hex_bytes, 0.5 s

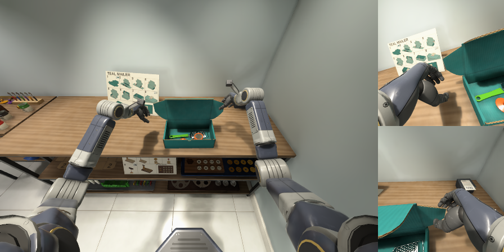R 195 442 617, -49 84 24, 41 -3 91, 34, tips 15 22 125, 21 72 125, 4 71 125, -13 72 121, -27 74 109. L -230 458 527, 32 93 20, 18 15 -97, 34, tips 15 -22 125, 21 -72 125, 4 -71 125, -12 -72 121, -28 -74 109. Base. Head 0 45. Camera 640, 0 70 71, 100 0 0

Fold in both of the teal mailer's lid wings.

80A7FF802800800800A3E8008008008008008008008008008008008008008008008814F67ED830A1E4BEA41800800800800800800800800800800800800800800800800800800800800
